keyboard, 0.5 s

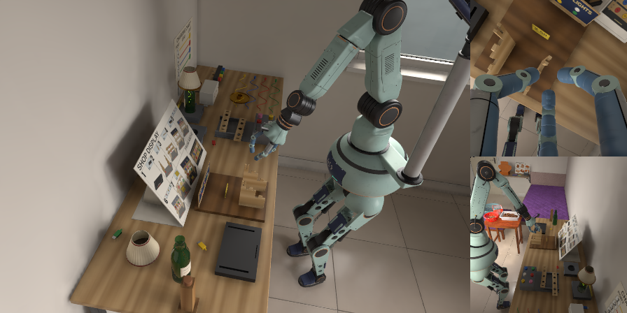R 151 774 903, -48 88 -7, 5 11 99, 25, tips 0 -21 146, 18 10 146, -18 10 146. Base. Camera 971, 6 66 75, 100 -9 0

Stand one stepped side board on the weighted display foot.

> d10 f10 s32 i4 e3 j3
